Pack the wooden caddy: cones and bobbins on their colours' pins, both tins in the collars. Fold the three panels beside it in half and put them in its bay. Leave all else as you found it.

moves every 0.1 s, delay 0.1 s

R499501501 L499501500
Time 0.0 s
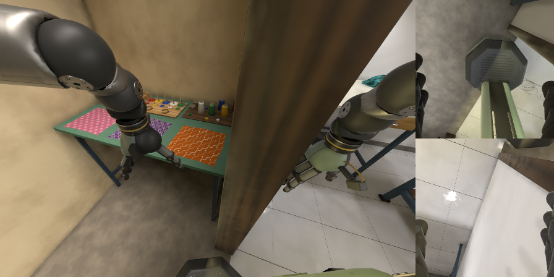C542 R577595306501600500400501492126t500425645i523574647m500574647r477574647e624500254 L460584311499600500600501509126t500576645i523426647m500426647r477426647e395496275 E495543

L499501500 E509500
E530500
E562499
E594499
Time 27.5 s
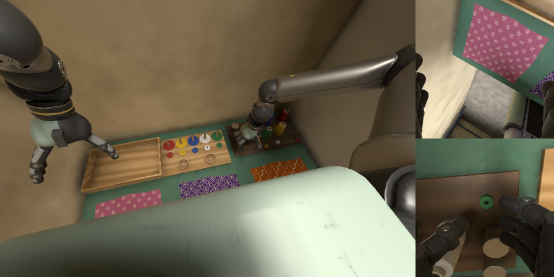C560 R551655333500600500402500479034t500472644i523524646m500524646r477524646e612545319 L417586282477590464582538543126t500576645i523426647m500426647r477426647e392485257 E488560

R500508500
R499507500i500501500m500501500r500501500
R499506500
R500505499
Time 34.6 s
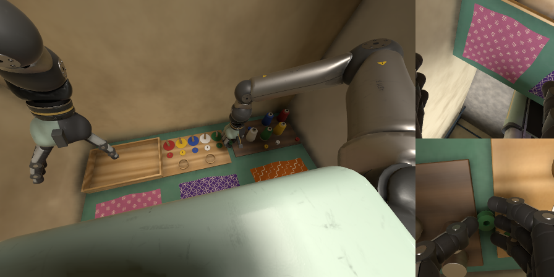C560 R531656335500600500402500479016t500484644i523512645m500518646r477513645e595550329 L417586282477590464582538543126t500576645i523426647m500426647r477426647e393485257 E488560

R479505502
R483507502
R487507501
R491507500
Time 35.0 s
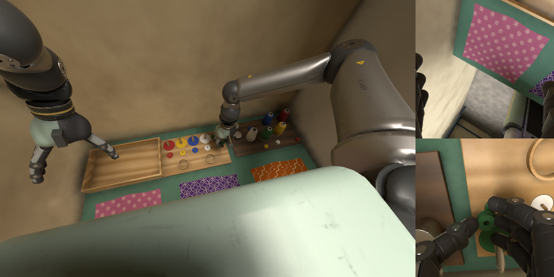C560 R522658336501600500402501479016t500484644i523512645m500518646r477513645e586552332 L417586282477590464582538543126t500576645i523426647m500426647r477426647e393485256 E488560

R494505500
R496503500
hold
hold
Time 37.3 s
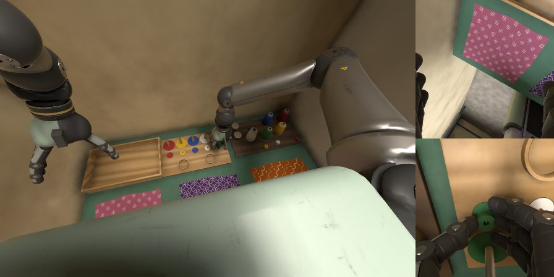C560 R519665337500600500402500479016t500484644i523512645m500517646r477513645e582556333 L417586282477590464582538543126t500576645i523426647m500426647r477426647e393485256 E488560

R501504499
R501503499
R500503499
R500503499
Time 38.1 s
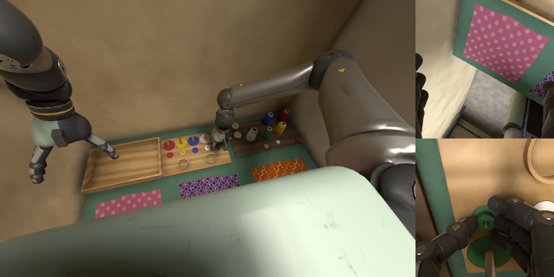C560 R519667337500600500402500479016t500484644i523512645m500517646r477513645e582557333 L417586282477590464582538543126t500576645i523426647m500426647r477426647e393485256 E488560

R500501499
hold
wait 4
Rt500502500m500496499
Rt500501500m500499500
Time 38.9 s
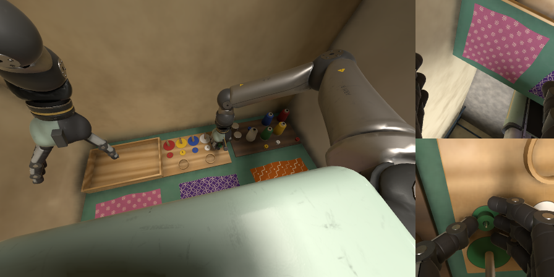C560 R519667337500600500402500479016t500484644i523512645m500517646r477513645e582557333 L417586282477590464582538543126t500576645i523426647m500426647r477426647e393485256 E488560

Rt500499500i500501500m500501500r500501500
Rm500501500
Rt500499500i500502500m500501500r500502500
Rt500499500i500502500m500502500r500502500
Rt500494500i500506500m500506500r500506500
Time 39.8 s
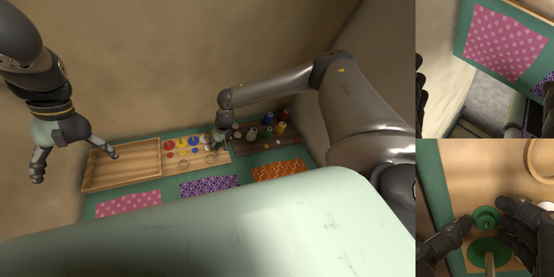C560 R519667337500600500402500479031t500475644i523521646m500524646r477521646e582558333 L417586282477590464582538543126t500576645i523426647m500426647r477426647e393485256 E488560

R501495500t500498501i500502501m500501501
R500488499t500501500i500501500m500499500
R500482499t500505499i500498500m500497500r500498500
R501475499t500503499i500499499m500499499r500500501
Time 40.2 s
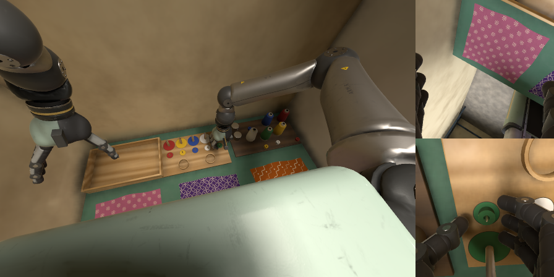C560 R519663337500600500402500479035t500473645i523522646m500526647r477522646e582556333 L417586282477590464582538543126t500576645i523426647m500426647r477426647e393485256 E488560

R502468500t500496500i500506500m500505500r500507501
R507465500500503500500t500488500i500514500m500511500r500514500
R514466502500508500500t500486501i500516501m500512501r500515500
R523471504499512500500m500509500e524480490
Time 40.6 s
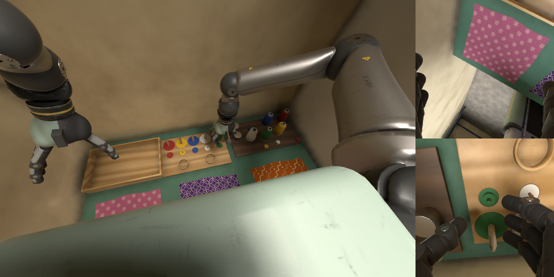C560 R521648337500600501402500482045t500469644i523530646m500532646r477530647e587549332 L417586282477590464582538543126t500576645i523426647m500426647r477426647e393485256 E488560

R530475506499514500500e527475487
R533480507500516500500t500497500i500502500e527477485
R531487505500516500500e525487485
R528493505500516500500
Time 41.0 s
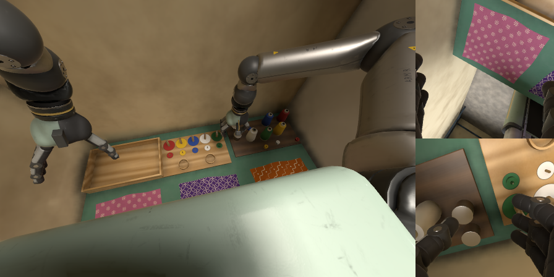C560 R534639340500600500400500505059t500461645i523538647m500538647r477537647e598540327 L417587282477590464582538543126t500576645i523426647m500426647r477426647e392485257 E488560

R525497505499516500500
R525499505499516500500
R527500505500516499500
R528501505500516499500
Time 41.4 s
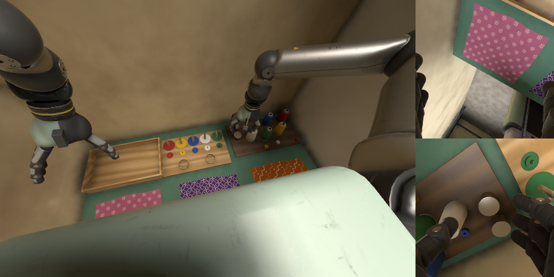C560 R545637343500600499404500529060t500461645i523538647m500538647r477538647e608539320 L417587282477590464582538543126t500576645i523426647m500426647r477426647e392485257 E488560

R528501505500516500500
R528501505500516500500
R529500505501517500500
R528500505500516500500e515500485
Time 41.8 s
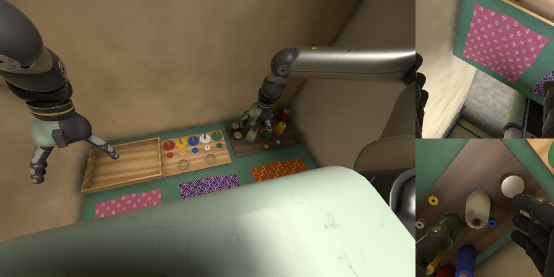C560 R558637345500600500414500551060t500461645i523538647m500538646r477538647e617541314 L417587282477590464582538543126t500576645i523426647m500426647r477426647e392485257 E488560

R528500505500516500500e514499485
R528501505500517500500
R527501505500516499500
R525501505500515499500
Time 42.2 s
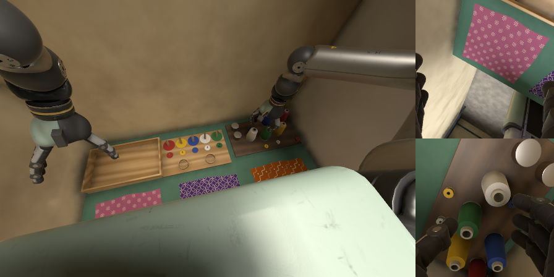C560 R570637348500600499430500571060t500461645i523538647m500538646r477538647e624541307 L417586282477590464582538543126t500576645i523426647m500426647r477426647e392485256 E488560

R521503504500513500500
R520506503500509500500
R519509503501506500500
R516509503501505500500
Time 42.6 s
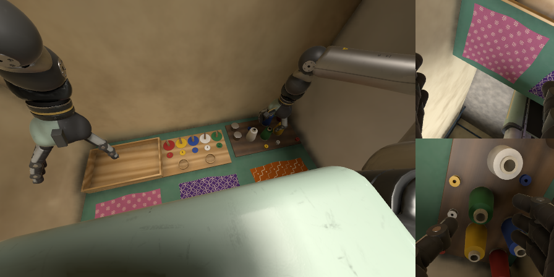C560 R580638350500600499443500582060t500461645i523538647m500538646r477538647e628543302 L417586282477590464582538543126t500576645i523426647m500426647r477426647e392485256 E488560

R511507502500503500500
R506504500500502499500
R502502499
hold
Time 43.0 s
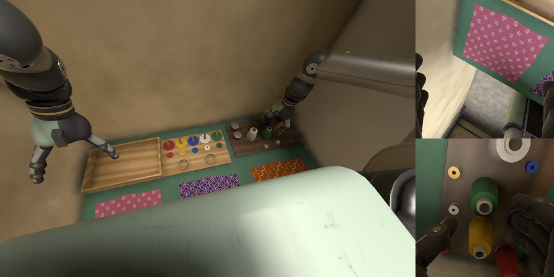C560 R584641351500600500447500585060t500461645i523538647m500538646r477538647e629545300 L417586282477590464582538543126t500576645i523426647m500426647r477426647e392485256 E488560

hold
R500500500
R502500502 B498502500
R504500505 B495505500
R504500506 B493507500
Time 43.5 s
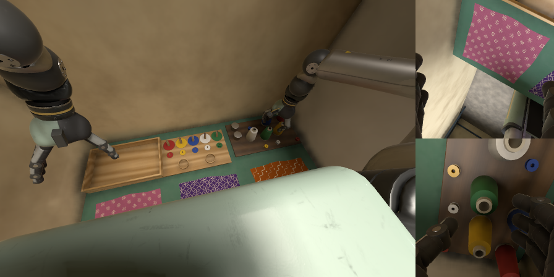C560 R585641352500600500447500585060t500461645i523538647m500538646r477538647e629545300 L417586282477590464582538542126t500576645i523426647m500426647r477426647e392485256 E488560

R505500507 B492509500
R506500509 B491509500
R507500511 B490510500
R506500510 B491509500
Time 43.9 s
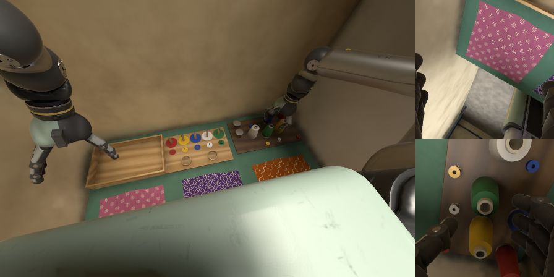C560 R588641356500600500447500585060t500461645i523538647m500538646r477538647e629545302 L417586282477590464582538543126t500576645i523426647m500426647r477426647e393485257 E488560

R506501509 B492508500
R504501507 B494506500
R503501504 B496504500
hold
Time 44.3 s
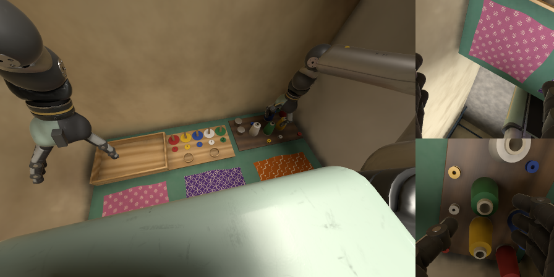C560 R590641360500600500447500585060t500461645i523538647m500538646r477538647e627545303 L417586282477590464582538543126t500576645i523426647m500426647r477426647e393485257 E488560

R501500500
hold
hold
hold
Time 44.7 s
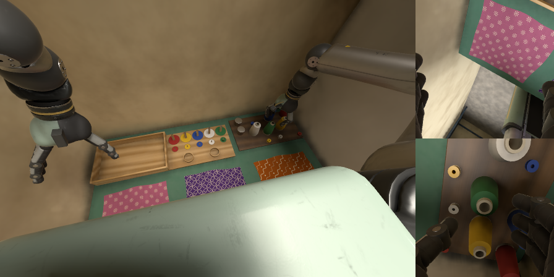C560 R590641360500600500447500585060t500461645i523538647m500538646r477538647e627545303 L417586282477590464582538543126t500576645i523426647m500426647r477426647e392485256 E488560

R499501498t500501500i500499500m500499500r500499500
R498504498
R498507497
R497510497m500499500
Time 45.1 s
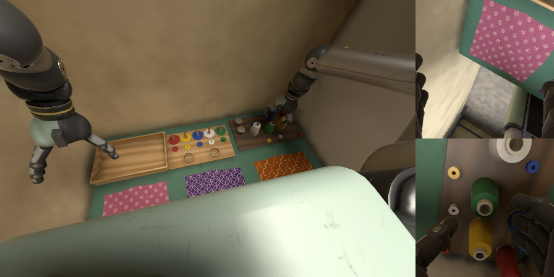C560 R590642360500600500447500585059t500461645i523538647m500538647r477537647e627545303 L417586282477590464582538543126t500576645i523426647m500426647r477426647e392485256 E488560

R497513497
R498516497
R499518498
R500518499
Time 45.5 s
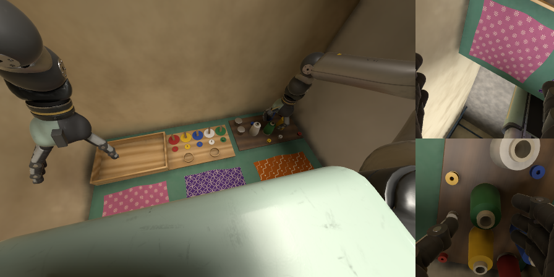C560 R589648359500600500447501585059t500461645i523537647m500537647r477537647e626547304 L417586282477590464582538543126t500576645i523426647m500426647r477426647e392485256 E488560

R500515500
R500512499
R500509499
R500506498
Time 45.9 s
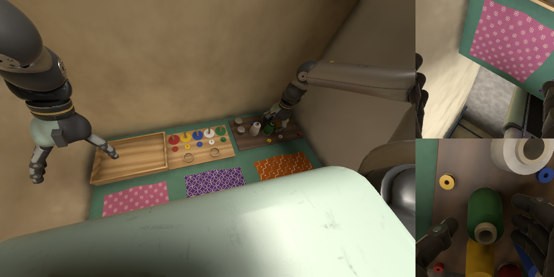C560 R589654359500600500447501585058t500461645i523537647m500537647r477537647e625549305 L417586282477590464582538543126t500576645i523426647m500426647r477426647e392485256 E488560

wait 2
Rt500502500i500498500m500498500r500498500
Rt500505500i500494500m500495500r500495500
Rt500509500i500491500m500492500r500491500
Rt500511500i500489500m500489500r500489500
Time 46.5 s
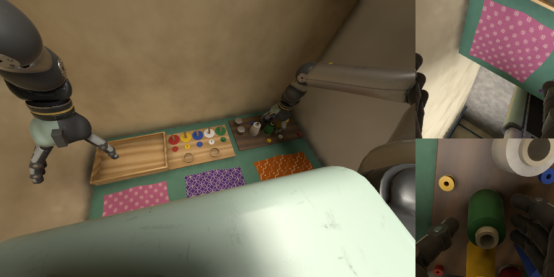C560 R589655359500600500447500585055t500463645i523536647m500536647r477535647e625549305 L417586282477590464582538543126t500576645i523426647m500426647r477426647e392485256 E488560

Rt500511500i500493500m500489500r500489500
Rt500504499i500498499m500498499r500498499
Rt500507498i500497499m500497499r500499499
Rt500513495i500494498m500494498r500497498
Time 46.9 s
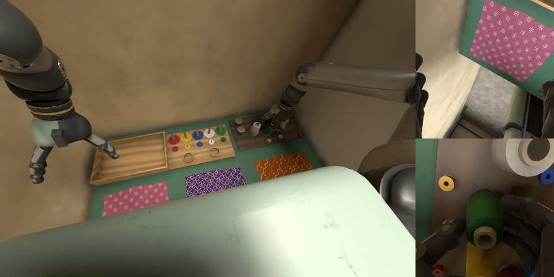C560 R589655359500600500447500585039t500471645i523526647m500528647r477524647e625549305 L417586282477590464582538543126t500576645i523426647m500426647r477426647e392485256 E488560

Rm500492498
Rt500514496i500493499m500487498r500493499
Rt500511497i500495499m500485497
Rt500511497m500483496r500495499
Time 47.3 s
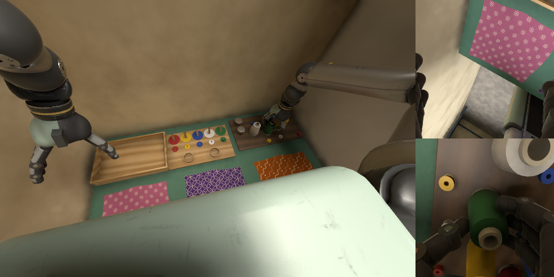C560 R589655359500600500447500585037t500476643i523520645m500531647r477522645e625549305 L417586282477590464582538543126t500576645i523426647m500426647r477426647e392485256 E488560

Rt500512497i500497500m500482496r500495499
Ri500498500
hold
hold
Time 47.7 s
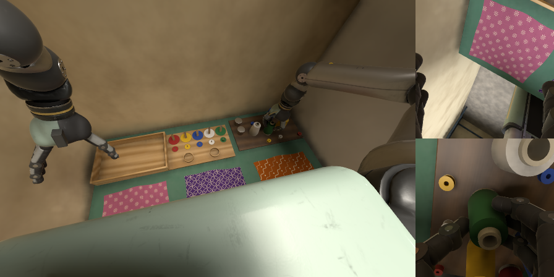C560 R589655359500600500447500585036t500476644i523516645m500530647r477520645e625549305 L417586282477590464582538543126t500576645i523426647m500426647r477426647e392485256 E488560

R500498500
R500495500
R499490499
R499486498500499500500
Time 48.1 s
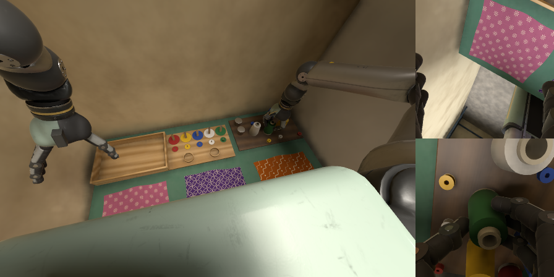C560 R589654359500600500447500585036t500476644i523516645m500530647r477520645e625549305 L417586282477590464582538543126t500576645i523426647m500426647r477426647e392485256 E488560

R500482499
R500478499
R499473499
R499471498e504489495
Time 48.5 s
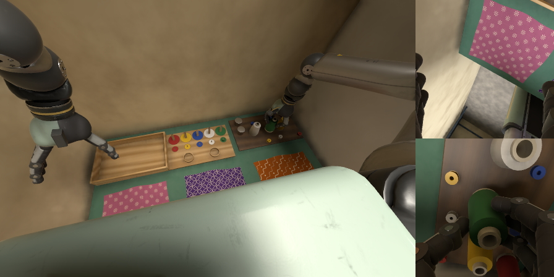C560 R589646359500600500447500584036t500476644i523516645m500530647r477520645e627547303 L417586282477590464582538543126t500576645i523426647m500426647r477426647e392485256 E488560

R499469498e504488495
R496468499500500500500e499485499
R484476499e495485505
R473486499e490484511
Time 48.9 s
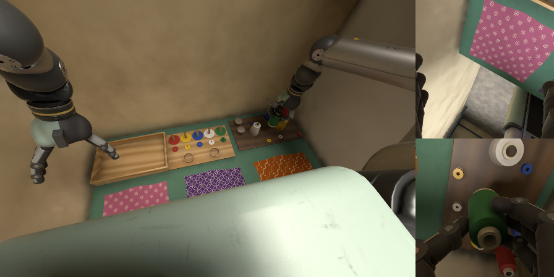C560 R588633359500600500447500585036t500476644i523516645m500530647r477520645e628542302 L417587282477590464582538542126t500576645i523426647m500426647r477426647e392485257 E488560

R467493500e484482516
R465498500
R464500500
R465500499500500501500
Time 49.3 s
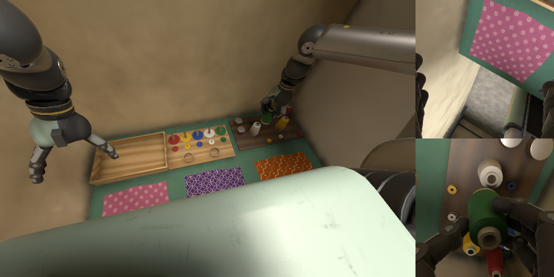C560 R575628359500600500447500585036t500476644i523516645m500530647r477520645e622535308 L417586282477590464582538543126t500576645i523426647m500426647r477426647e393485256 E488560

R466501499
R465500499i500499500m500482496r500495499
R464500499e477494518
R464500500e477494517
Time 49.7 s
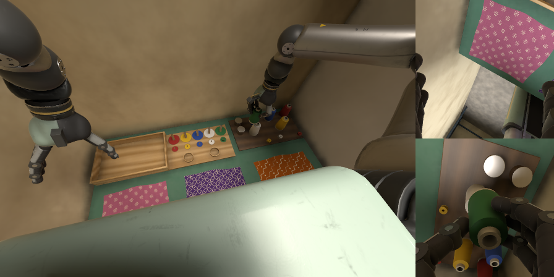C560 R560628359500600500447500585036t500476644i523516645m500530647r477520645e613534316 L417586282477590464582538543126t500576645i523426647m500426647r477426647e392485256 E488560

R465500500e474495517
R466500499
R465500499
R466501499e472490513
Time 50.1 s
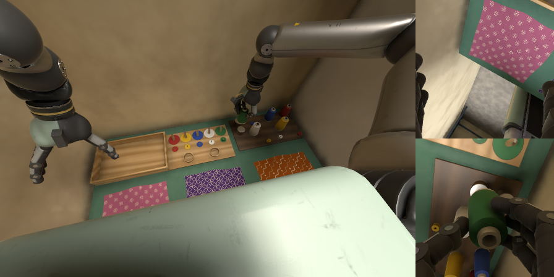C560 R544628360500600500447500585036t500475644i523515645m500529647r477519645e602532323 L417586282477590464582538542126t500576645i523426647m500426647r477426647e392485256 E488560

R468503500e470489512
R470504500
R475508499
R480510499
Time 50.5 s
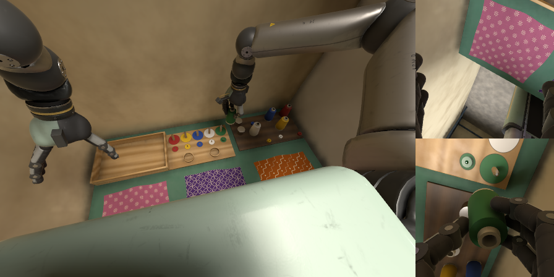C560 R530629360500600500447500585036t500475644i523515645m500529647r477519645e591530329 L417586282477590464582538543126t500576645i523426647m500426647r477426647e393485256 E488560

R485511499
R489509499
R493506499
R496504499
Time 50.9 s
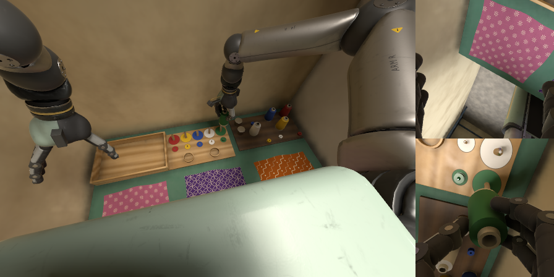C560 R523634360500600500447500585036t500475644i523515645m500529647r477519645e584533331 L417586282477590464582538543126t500576645i523426647m500426647r477426647e393485256 E488560

hold
hold
hold
hold
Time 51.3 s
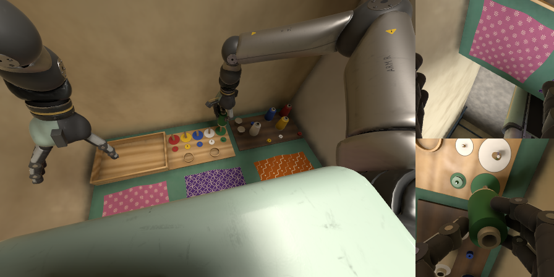C560 R522634360500600500447500585036t500475644i523515645m500529647r477519645e583533332 L417586282477590464582538543126t500576645i523426647m500426647r477426647e393485256 E488560

hold
R501502498502500502500
R501504498503500503500
R501505498502500502500
R500505499501500501500
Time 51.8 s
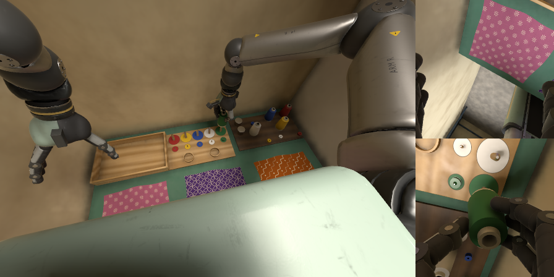C560 R522636360497600503447496584036t500475644i523515645m500529647r477519645e585534331 L417586282477590464582538543126t500576645i523426647m500426647r477426647e393485256 E488560

R500506499
R500506499
R500506499
R501506499
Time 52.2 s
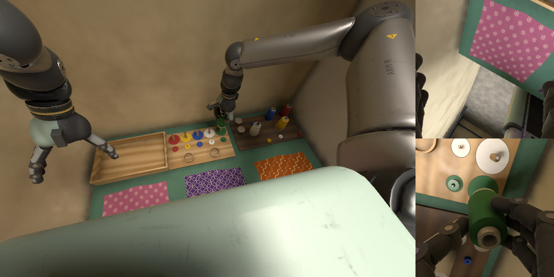C560 R522638360497600503447495584036t500475644i523515645m500529647r477519645e586535331 L417586282477590464582538543126t500576645i523426647m500426647r477426647e393485256 E488560

R501506499
R500506499
R500506499
R500506499
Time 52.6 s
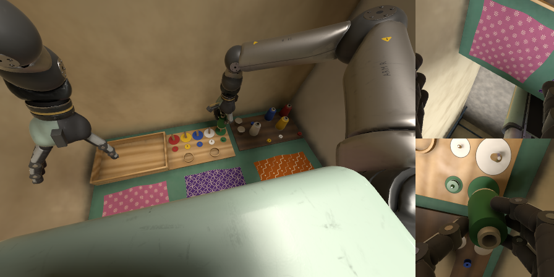C560 R522640360497600503447495584036t500475644i523515645m500529647r477519645e585537332 L417586282477590464582538543126t500576645i523426647m500426647r477426647e393485256 E488560

R500506499e497500501
R500506499t500512497m500482495r500495498e497499501
R500506499
R500506499
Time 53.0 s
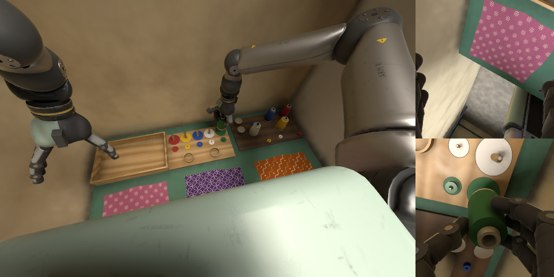C560 R522643360497600503447495584036t500475645i523515645m500529647r477519645e585538332 L417587282477590464582538543126t500576645i523426647m500426647r477426647e393485256 E488560

R500506499
R500506499
R500506499
R500506499
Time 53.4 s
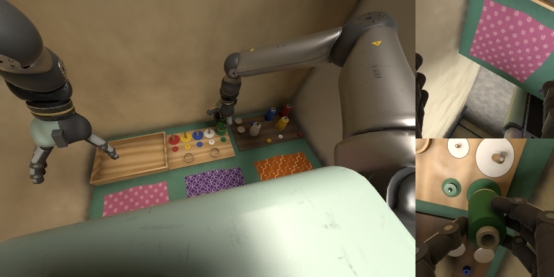C560 R521646360497600503447495584036t500475645i523515645m500529647r477519645e584539332 L417587282477590464582538543126t500576645i523426647m500426647r477426647e392485256 E488560

R501506499
R501506499
R501506499
R500506499
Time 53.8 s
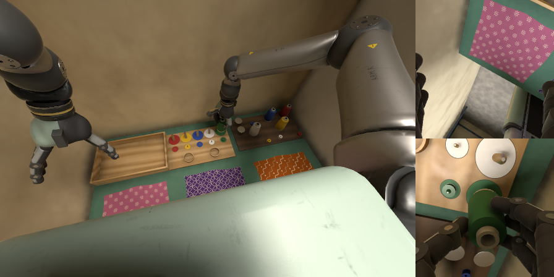C560 R522648360497600503447495584036t500475645i523515645m500529647r477519645e584541333 L417587282477590464582538543126t500576645i523426647m500426647r477426647e393485256 E488560

R500505499
R500505499
R500506499
R500506499
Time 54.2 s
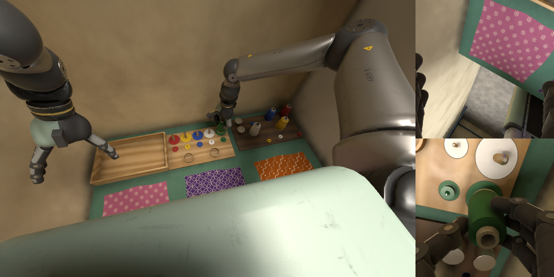C560 R522651360497600503447495584036t500475645i523515645m500529647r477518645e583542333 L417587282477590464582538543126t500576645i523426647m500426647r477426647e393485256 E488560

R500505499
R500504500
R500503500
R500503499
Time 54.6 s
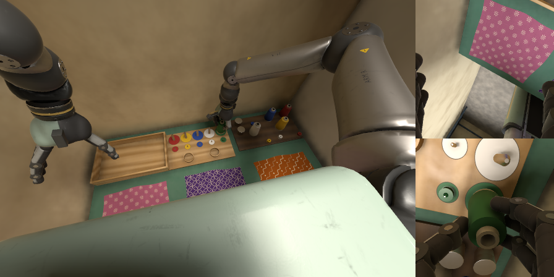C560 R521653360497600503447495584036t500475645i523515645m500529647r477518645e583544333 L417587282477590464582538543126t500576645i523426647m500426647r477426647e393485256 E488560

hold
R501502499
hold
R500502499
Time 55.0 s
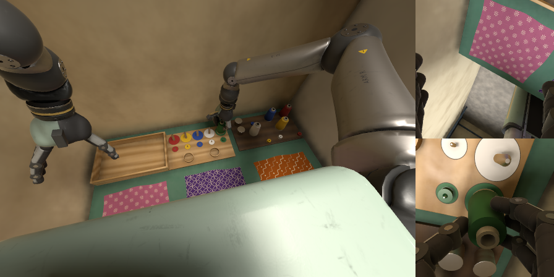C560 R522654360497600503447495584036t500475645i523515645m500529647r477518645e583544333 L417587282477590464582538543126t500576645i523426647m500426647r477426647e393485256 E488560

R500502499
R500502499
R500502499
hold
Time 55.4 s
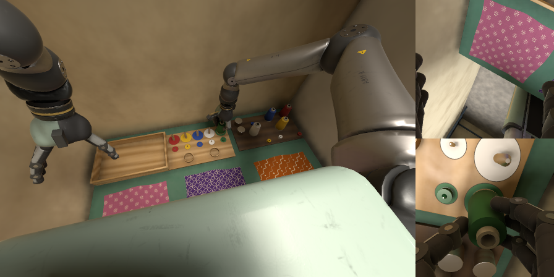C560 R521654360497600503447495584036t500475645i523515645m500529647r477518645e583545333 L417587282477590464582538543126t500576645i523426647m500426647r477426647e393485256 E488560

hold
R501503499t500510498m500486497r500497499
Rt500503499m500495499r500499500
Rt500499500m500501500r500501500
Ri500501500
